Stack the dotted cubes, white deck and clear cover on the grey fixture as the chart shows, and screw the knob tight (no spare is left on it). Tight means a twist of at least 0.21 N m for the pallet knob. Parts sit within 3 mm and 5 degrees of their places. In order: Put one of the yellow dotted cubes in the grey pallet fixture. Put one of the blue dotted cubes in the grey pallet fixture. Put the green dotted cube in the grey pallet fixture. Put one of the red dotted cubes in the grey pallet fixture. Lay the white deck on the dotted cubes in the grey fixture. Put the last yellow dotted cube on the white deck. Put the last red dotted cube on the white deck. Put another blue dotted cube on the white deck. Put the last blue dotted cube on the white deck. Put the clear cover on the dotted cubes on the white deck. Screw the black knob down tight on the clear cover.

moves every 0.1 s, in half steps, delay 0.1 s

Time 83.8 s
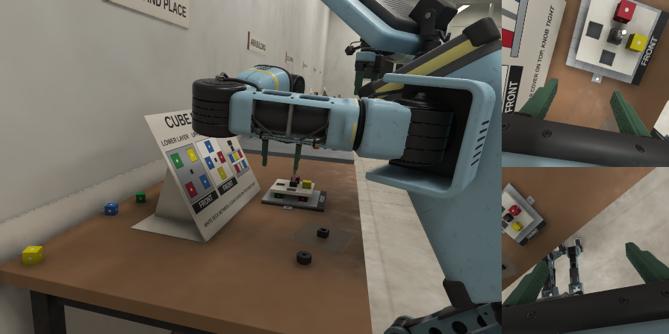C514 R594510548499600500565500576110e659491569 L523562485503599517598501482076e487515412

L453510409508496499500
L453508409508496499500
L453508409507498498500e518508371
L453508409508498496500e531504370
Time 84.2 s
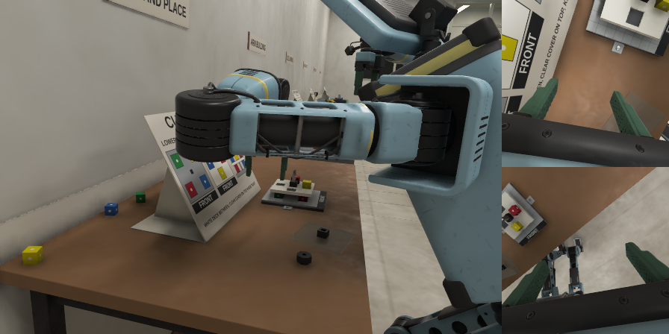C514 R594510548500600500565500576110e659491569 L512563465504597524599500485076e485519384

L452508408510496497500e545500368
L452506408508496499500
L455508408508496499500
L453510409508496499500
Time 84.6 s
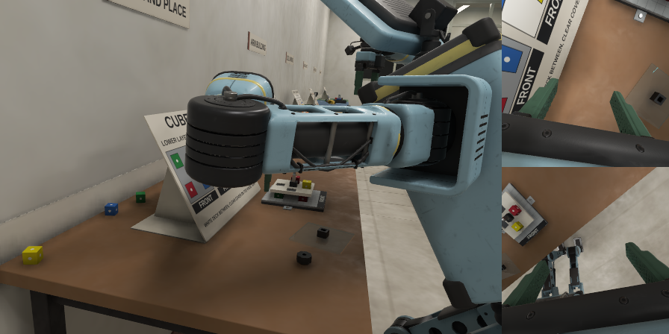C514 R594510548499600500565500576110e659491569 L502565445504595531599500487076e495520355

L453508409508498499500
L452508408508498499500
L451508410508496499500
L448508413510496497500
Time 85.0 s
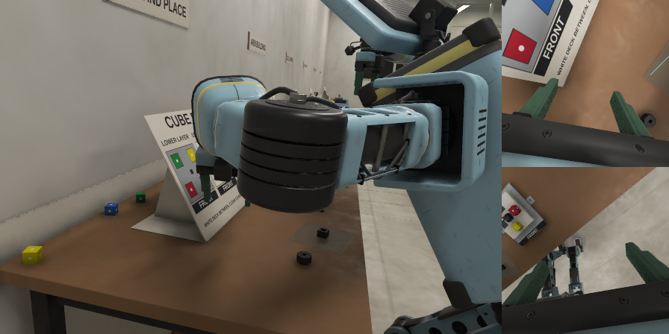C514 R594510548500600500565500576110e659491569 L491567424504592538599500490076e511518333

L436510426511496498500e548500463
L424514445513496500500
L412518483513496500500
L407520520513494500500
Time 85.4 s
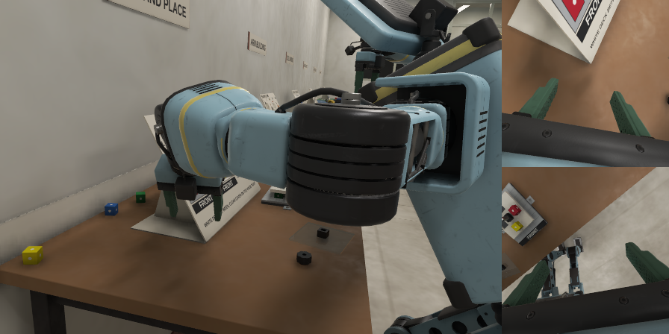C514 R594510548500600501565500576110e659491569 L476569410504588547600500493076e522518325

L411518551513494500500
L421516568510496500500
L425514576510496500500
L425514579510496500500
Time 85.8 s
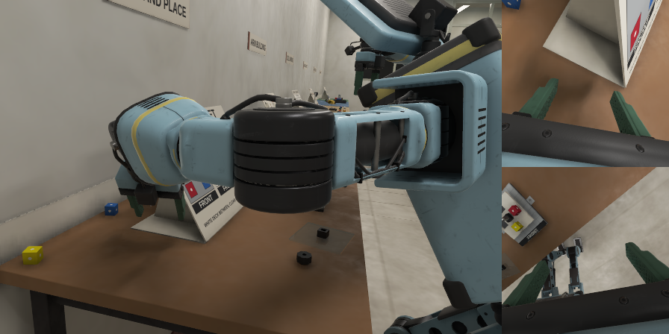C514 R594510548500600501565500576110e659491569 L457573421503584555600499496076e510520334

L427514580509496502500
L428516578510496500500e445514579
L427514580510496500500
L427512580509496502500
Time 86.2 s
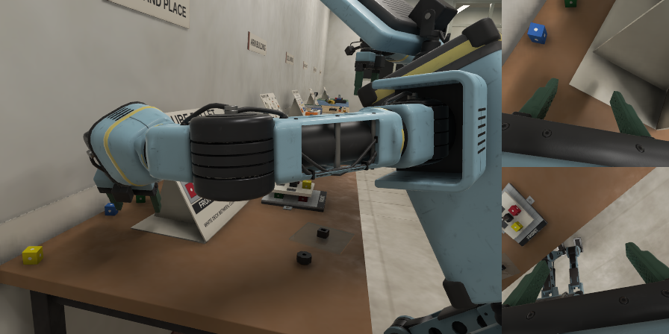C514 R594510548500600501565500576110e659491569 L440577437501579561600499499076e497523351

L428514578509496502500
L433514572510496500500
L449512557507498500500
L469506541504498501500
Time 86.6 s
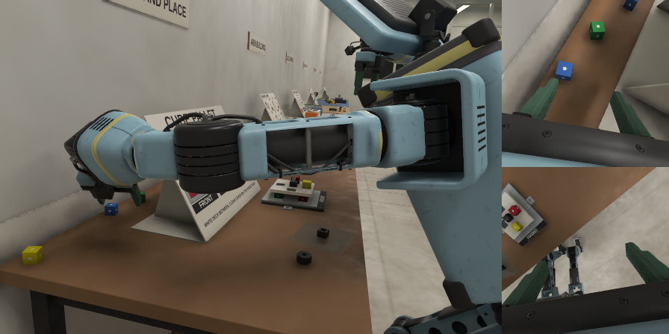C514 R594510548500600501565500576110e659491569 L424580453500575566600499502076e488528372

L485504524
hold
hold
hold
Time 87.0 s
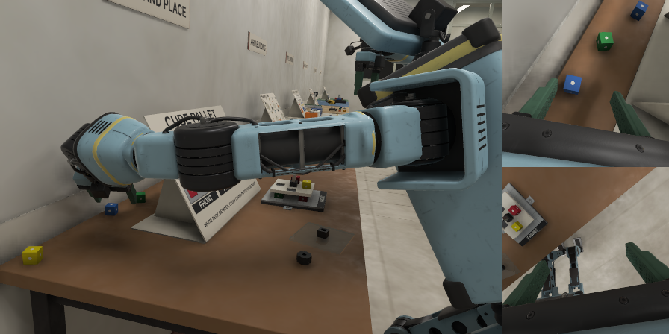C514 R594510548500600501565500576110e659491569 L421581457499574567600499502076e487530380

hold
hold
hold
L499500502
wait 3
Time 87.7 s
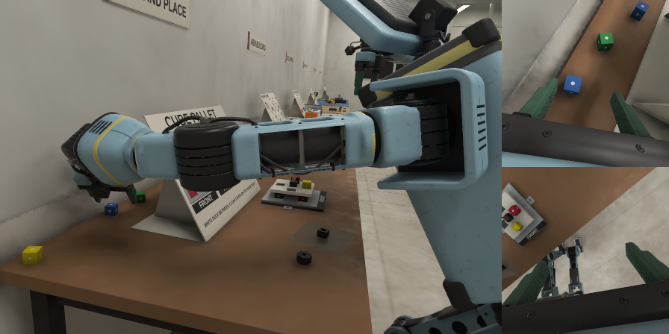C514 R594510548500600500565500576110e659492569 L421581457499574567600500503076e487530380

L500514510
L498528519500502500500e500506523
L499532522
L498526516
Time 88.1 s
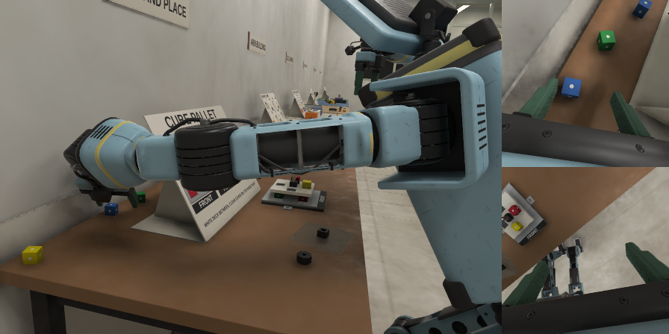C514 R594510548500600501565500576110e659491569 L421585459499574567600500502076e486531383

L501518508
hold
L500500500
L500500500499500502460
L500500500499500502460
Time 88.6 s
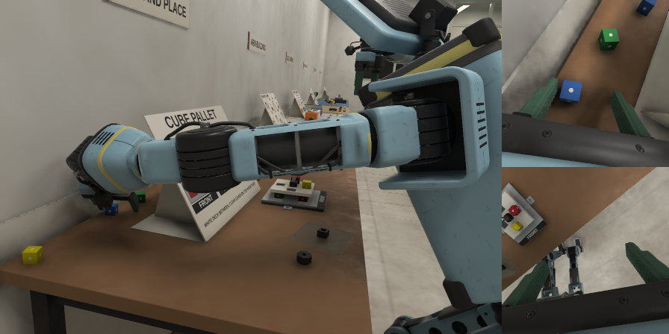C514 R594510548500600501565500576110e659491569 L421588461499574567600500502076e486533386

L500500500500500500460
L500500500500500500460
L500500500500500500460
L500500500500500500471
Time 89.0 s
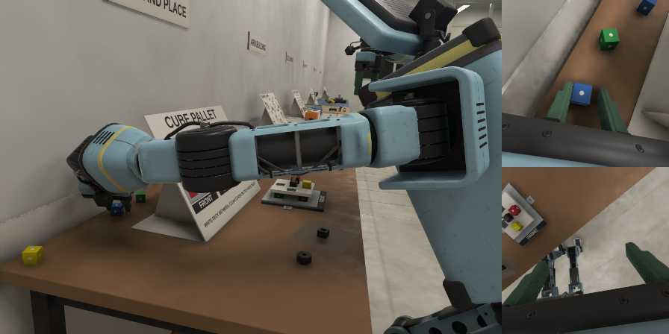C514 R594510548500600501565500576110e659491569 L421588461499574567600500502029e486533385

hold
hold
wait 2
L498476499
L502450494
